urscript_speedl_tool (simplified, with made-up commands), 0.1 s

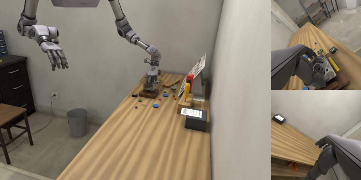R -370 317 952, 18 93 -31, 73 -34 -60, 96, tips 15 -12 123, 26 105 124, 5 106 125, -16 106 122, -40 102 103. L 122 572 1383, 0 100 0, 31 0 95, 77, tips 15 -3 125, 25 -94 126, 5 -95 125, -12 -42 56, -28 -39 51. Base. Camera 658, 1 41 91, 100 -3 0

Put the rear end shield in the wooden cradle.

right: speedl(in_tool([0.000, 0.000, 0.000, 0.00, 0.00, 0.00]), a=5)
right: rq_move(0)
right: set_thumb([0.000, 0.000, 0.000])
right: set_index([0.000, 0.000, 0.000])
right: set_middle([0.000, 0.000, 0.000])
right: set_ring([0.000, 0.000, 0.000])
right: set_little([0.000, 0.000, 0.000])
left: speedl(in_tool([0.004, 0.004, 0.037, -0.04, 0.03, -0.04]), a=5)
left: rq_move(90)
left: set_thumb([0.000, 0.000, 0.000])
left: set_index([0.000, 0.000, 0.000])
left: set_middle([0.000, 0.000, 0.000])
left: set_ring([0.000, 0.000, 0.000])
left: set_little([0.000, 0.000, 0.000])
set_base([0.000, 0.000, 0.00])
